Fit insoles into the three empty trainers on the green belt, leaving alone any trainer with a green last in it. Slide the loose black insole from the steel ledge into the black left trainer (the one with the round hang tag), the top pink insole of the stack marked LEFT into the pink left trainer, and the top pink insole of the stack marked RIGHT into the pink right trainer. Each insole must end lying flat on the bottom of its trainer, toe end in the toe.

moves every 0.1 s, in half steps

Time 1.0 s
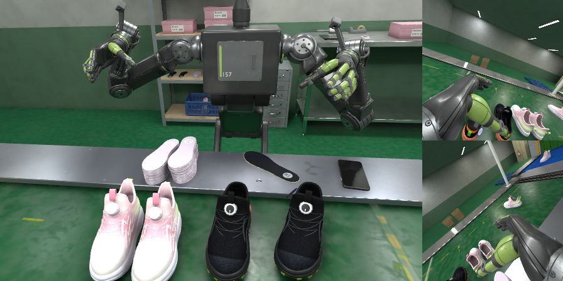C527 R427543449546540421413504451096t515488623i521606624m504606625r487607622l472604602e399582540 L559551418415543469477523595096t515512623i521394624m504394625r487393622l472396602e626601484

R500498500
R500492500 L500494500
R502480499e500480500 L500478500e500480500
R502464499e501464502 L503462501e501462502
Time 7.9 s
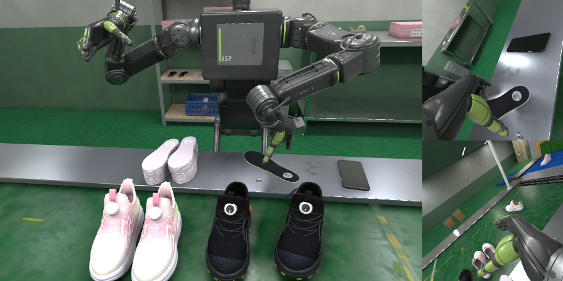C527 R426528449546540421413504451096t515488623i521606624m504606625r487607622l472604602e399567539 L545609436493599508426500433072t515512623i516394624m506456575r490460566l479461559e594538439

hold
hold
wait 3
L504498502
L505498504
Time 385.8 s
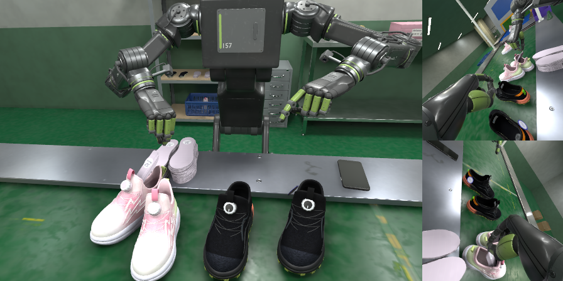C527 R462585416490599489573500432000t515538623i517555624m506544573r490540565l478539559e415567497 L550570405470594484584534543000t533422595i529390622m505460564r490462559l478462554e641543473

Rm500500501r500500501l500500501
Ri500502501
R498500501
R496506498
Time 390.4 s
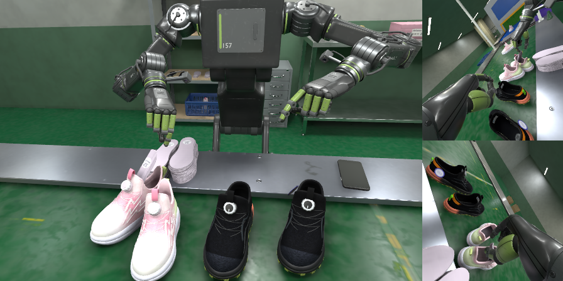C527 R463584418488595472542479412012t515528624i515566626m506544574r490540566l478539560e417575507 L551570405470594484584534543000t533422595i529390622m505460564r490462559l478462554e641543473

R506494510482528497500
R506494510482528497500
R506494510485528498500
R505494508485528498500
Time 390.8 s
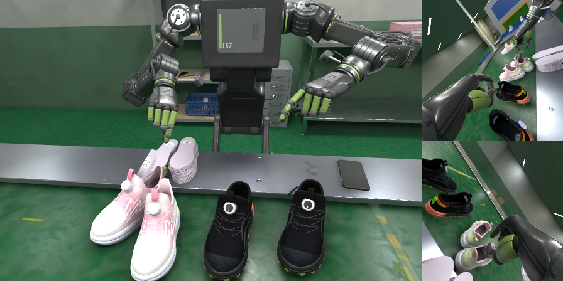C527 R464583419483591463522467408012t515527624i515566626m506544574r490540566l478539560e423581511 L551570405470594484584534543000t533422595i529390622m505460564r490462559l478462554e641543473

R503498505483528496500
R501502502483528496500
R500504500485530498500
R498502501485530498500
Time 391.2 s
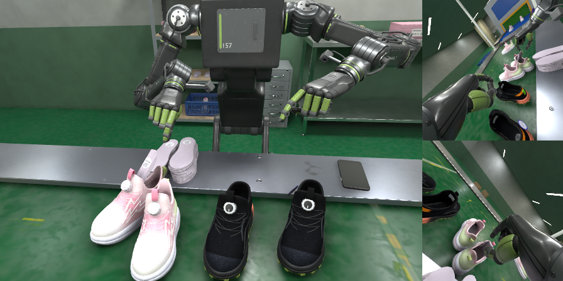C527 R464584419477587456501455410012t515527624i515566626m506544574r490540566l478539560e432588514 L551570405470594484584534543000t533422595i529390622m505460564r490462559l478462554e641543473

R498502501483530496500
R498504501483530496500
R498504501483530496500
R498502501483530496500
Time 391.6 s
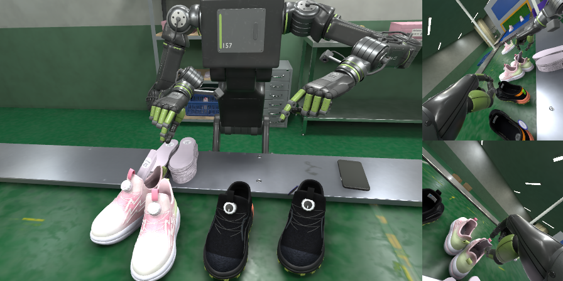C527 R464585418469582452479445419012t515527624i515566626m506544574r490540566l478539560e443594517 L551570405470594484584534543000t533422595i529390622m505460564r490462559l478462554e640543473

R498502501485530498500
R497502499485530498500
R497504499483530496500e537508495
R500504500483530496500e525502487
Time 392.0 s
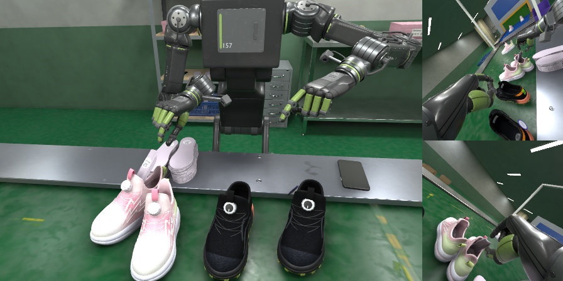C527 R463585418460578451461437433012t515527624i515566626m506544574r490540566l478539560e453597517 L551570405470594484584534543000t533422595i529390622m505460564r490462559l478462554e640543473

R497502499483530496500e515498479
R497502499483526496500e510498475
R498500501490516499500
R498498501497506499500
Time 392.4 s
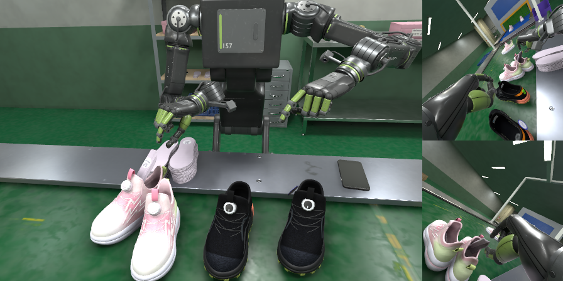C527 R463586418454574451450432446012t515527624i515566626m506544574r490540566l478539560e456597513 L551570405470594484584534543000t533422595i529390622m505460564r490462559l478462554e640543473

hold
hold
hold
hold
R493500497e487494491
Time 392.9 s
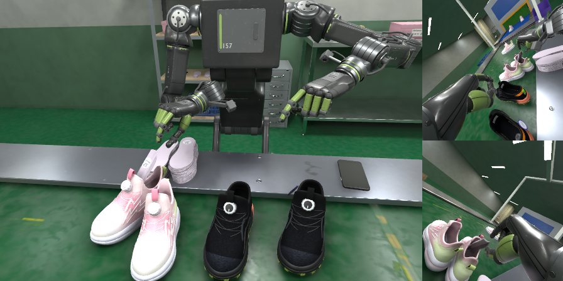C527 R463586417454574451450433446012t515527624i515566626m506544574r490540566l478539560e456597513 L551570405470594484584534543000t533422595i529390622m505460564r490462559l478462554e640543473

R487502491e477490486
R484502489
R484502489
R486504490
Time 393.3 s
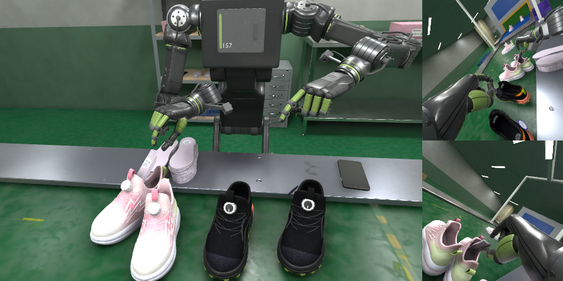C527 R460587414454574451450433446012t515527624i515566626m506544574r490540566l478539560e452595511 L551570405470594484584534543000t533422595i529390622m505460564r490462559l478462554e640543473

R489510490
R489512490
R489510493
R489510493
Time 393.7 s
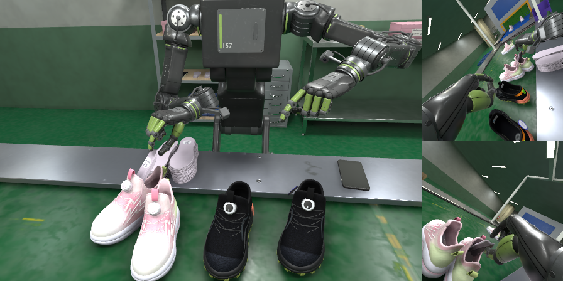C527 R458589412454574451450433446012t515527624i515566626m506544574r490540566l478539560e451595511 L551570405470594484584534543000t533422595i529390622m505460564r490462559l478462554e641543473

R489512493
R492506495
hold
hold
hold
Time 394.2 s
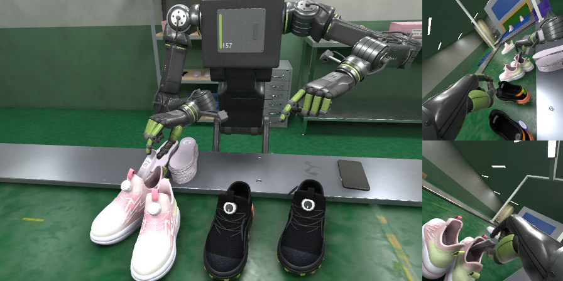C527 R457591411454574451450433446012t515527624i515566626m506544574r490540566l478539560e451595511 L551570405470594484584534543000t533422595i529390622m505460564r490462559l478462554e641543473

R497500502498500501500
R494504499497500502500t500505500i500494500
hold
Rt500505500i500494500
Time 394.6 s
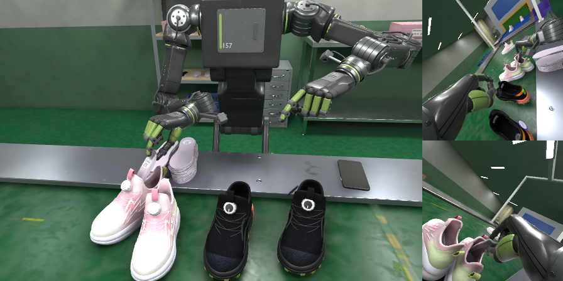C527 R456591410453573450450432447006t515532624i515561626m506544574r490540566l478539560e450595511 L551570405470594484584534543000t533422595i529390622m505460564r490462559l478462554e641543473

Rt500504500i501494500
Rt500504500i501494500
Rt500504500i501493500
Rt500504500i501493499
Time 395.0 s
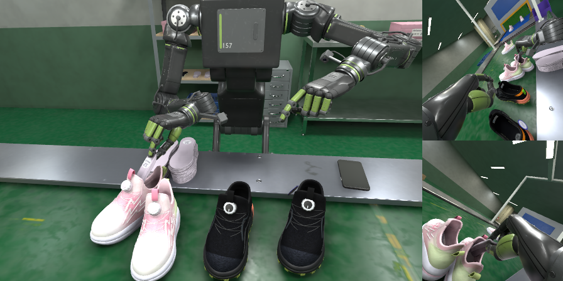C527 R456591410453573450450432447000t515535624i516556626m506544574r490540566l478539560e450595511 L551570405470594484584534543000t533422595i529390622m505460564r490462559l478462554e641543473

Rt500504500
Rt500502500i500498499
Rt501504498i501494498
Rt501508497i502490497m500500497r500500497l501501498
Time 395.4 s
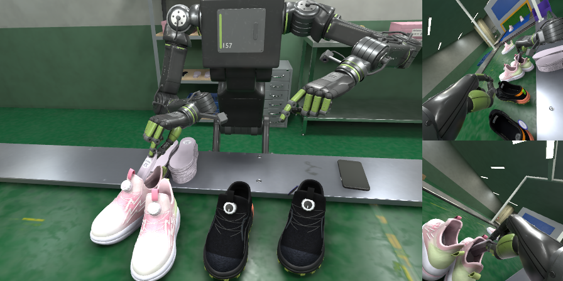C527 R456591410453573450450432447000t515537624i516553626m506544574r490540566l478539560e450595511 L551570405470594484584534543000t533422595i529390622m505460564r490462559l478462554e641543473

Rt500505498i501491498
Rt500504499i501494498m500500497r500500497l501500497
Rm500500497r500500497l500500498
R498504501498500504500t501506498m500500497l500500498
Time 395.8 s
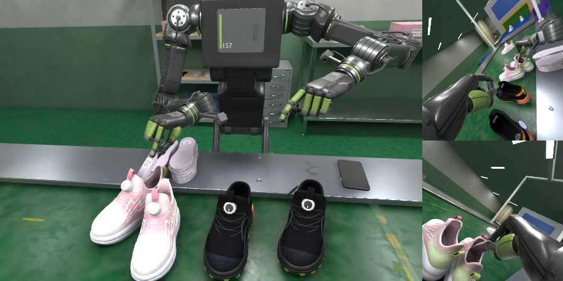C527 R456591410453573450451431447000t515535625i517550625m506544570r490540562l479540556e450595511 L551570405470594484584534543000t533422595i529390622m505460564r490462559l478462554e641543473

R498508501496500505500m500500497r500501498l500500498
R498512501496500505500t501508498l500501498
R498498501500500500500t501510497i501496498m500501498r500501498l500501498
Rm500501498l500501498
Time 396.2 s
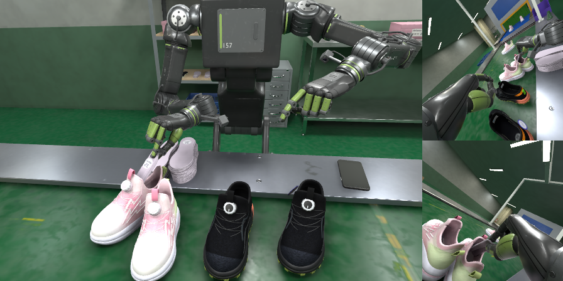C527 R457592411452571449452429448000t515535624i517550625m506544567r490541560l478541554e450595512 L551570405470594484584534543000t533422595i529390622m505460564r490462559l478462554e640543473

Rm500501498r500501498
Rm500500498
hold
hold
Rt501507498i500498499
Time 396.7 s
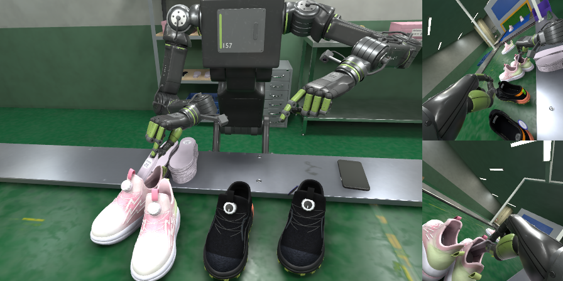C527 R456592411452571449452430448000t515536624i518550625m506544565r490542558l478541553e451595511 L551570405470594484584534543000t533422595i529390622m505460564r490462559l478462554e640543473

R500502504498498501500m500500501
R502506506m500500502r499500501
R502506506498500501500l501500501
R503506505498500501500
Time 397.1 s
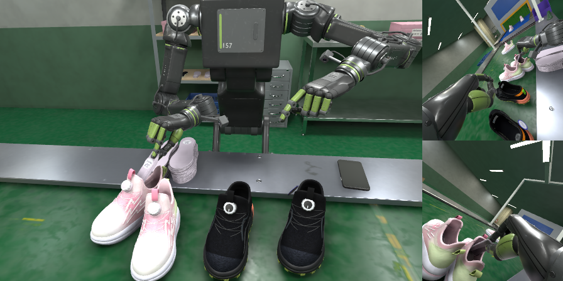C527 R457592411452570448453429448000t515535624i517550625m506544566r490542559l478541553e450595512 L551570405470594484584534543000t533422595i529390622m505460564r490462559l478462554e640543473

R503508505t501509497
R500508504498500501500t501511497i500496499m500500499r500500499
R502508506497500502500t501512496l500500499
R502508506495500503500t502513496i501494498m500500498r500501498l500501498
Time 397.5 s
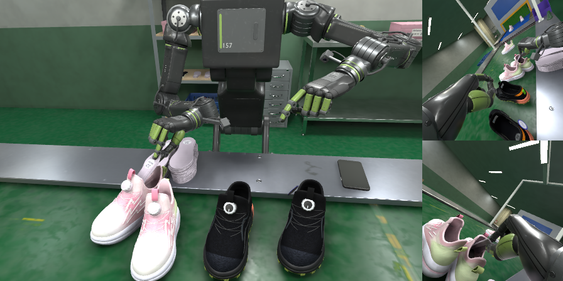C527 R458594412451569446454427450000t515536624i517551626m506544566r490542559l479541553e451596514 L551570405470594484584534543000t533422595i529390622m505460564r490462559l478462554e640543473

R502510506495500503500t502513496i502491497m500500498r500501498
R502510506496500505500i502490496r500501498
R497496499500500500500m500501498l500500499
R493492497i501489496
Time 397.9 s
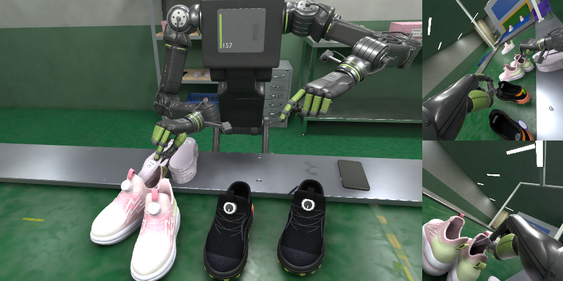C527 R459595413449566445455425451000t516537624i517552626m506545564r490543557l478542552e451596515 L551570405470594484584534543000t533422595i529390622m505460564r490462559l478462554e640543473

hold
hold
hold
hold
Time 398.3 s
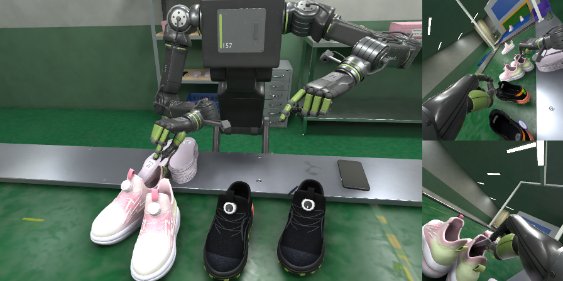C527 R458595412450567445455425451000t516537624i517552626m506545563r490543556l478542551e451596514 L551570405470594484584534543000t533422595i529390622m505460564r490462559l478462554e640543473

R497500502498500501500
R498502504
R499502506499500503500
R500502507
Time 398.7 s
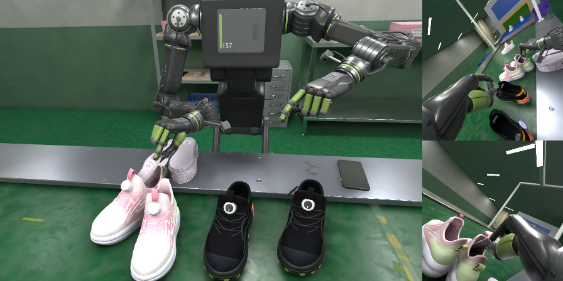C527 R458595413449566444456424452000t515537624i517552626m506545563r490543556l478542551e450596515 L551570405470594484584534543000t533422595i529390622m505460564r490462559l478462554e640543473

R500502507498500501500t501509497i501493498
R498500508t501506498i501496498m500499501
R495500508498500501500m500499502r500500501l501499501
R495500508m500499503r500499502l501499502
